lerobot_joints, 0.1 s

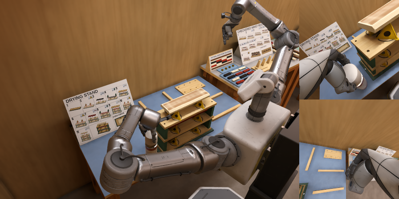R joints 127 97 -89 89 -84 111 -125, 471 -446 502, -20 18 -96, 72 -64 -26, 0, tips 22 47 87, 19 52 134, 7 47 81, -11 44 71. L joints 94 94 -89 134 -93 51 -131, 432 227 211, -15 -10 -98, -95 30 12, 57, tips 13 -15 134, 25 -87 135, 6 -89 135, -11 -80 132. Torso joints 593. Base. Camera -141 785 1085, 57 -54 -62, -70 -72 -1
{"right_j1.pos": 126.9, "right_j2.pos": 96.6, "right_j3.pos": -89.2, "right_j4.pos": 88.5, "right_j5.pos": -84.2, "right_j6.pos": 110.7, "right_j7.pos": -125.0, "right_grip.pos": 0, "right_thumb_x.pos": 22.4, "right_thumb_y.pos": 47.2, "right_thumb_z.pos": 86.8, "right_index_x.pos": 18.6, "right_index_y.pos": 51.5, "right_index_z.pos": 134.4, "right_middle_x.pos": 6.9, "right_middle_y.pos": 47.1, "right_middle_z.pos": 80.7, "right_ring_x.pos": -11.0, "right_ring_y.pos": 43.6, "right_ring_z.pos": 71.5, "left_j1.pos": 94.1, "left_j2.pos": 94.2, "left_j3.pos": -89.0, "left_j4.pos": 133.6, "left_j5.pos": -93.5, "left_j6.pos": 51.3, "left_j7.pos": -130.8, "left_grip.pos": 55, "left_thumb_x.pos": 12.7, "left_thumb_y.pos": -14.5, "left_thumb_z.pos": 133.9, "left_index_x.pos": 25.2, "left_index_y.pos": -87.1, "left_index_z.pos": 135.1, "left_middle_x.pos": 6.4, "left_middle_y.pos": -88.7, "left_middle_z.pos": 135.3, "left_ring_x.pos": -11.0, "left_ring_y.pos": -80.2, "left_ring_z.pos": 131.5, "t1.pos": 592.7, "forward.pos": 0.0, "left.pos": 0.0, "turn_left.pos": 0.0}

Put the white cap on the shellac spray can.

{"right_j1.pos": 126.9, "right_j2.pos": 96.7, "right_j3.pos": -89.2, "right_j4.pos": 88.6, "right_j5.pos": -84.2, "right_j6.pos": 110.7, "right_j7.pos": -125.0, "right_grip.pos": 0, "right_thumb_x.pos": 22.5, "right_thumb_y.pos": 47.7, "right_thumb_z.pos": 87.5, "right_index_x.pos": 18.2, "right_index_y.pos": 51.4, "right_index_z.pos": 134.8, "right_middle_x.pos": 6.9, "right_middle_y.pos": 47.1, "right_middle_z.pos": 80.6, "right_ring_x.pos": -11.0, "right_ring_y.pos": 43.6, "right_ring_z.pos": 71.4, "left_j1.pos": 92.7, "left_j2.pos": 93.6, "left_j3.pos": -89.4, "left_j4.pos": 134.2, "left_j5.pos": -96.0, "left_j6.pos": 50.3, "left_j7.pos": -129.3, "left_grip.pos": 41, "left_thumb_x.pos": 14.7, "left_thumb_y.pos": -50.5, "left_thumb_z.pos": 124.9, "left_index_x.pos": 23.1, "left_index_y.pos": -65.8, "left_index_z.pos": 131.2, "left_middle_x.pos": 6.4, "left_middle_y.pos": -73.3, "left_middle_z.pos": 132.2, "left_ring_x.pos": -11.5, "left_ring_y.pos": -78.6, "left_ring_z.pos": 131.1, "t1.pos": 592.7, "forward.pos": 0.0, "left.pos": 0.0, "turn_left.pos": 0.0}
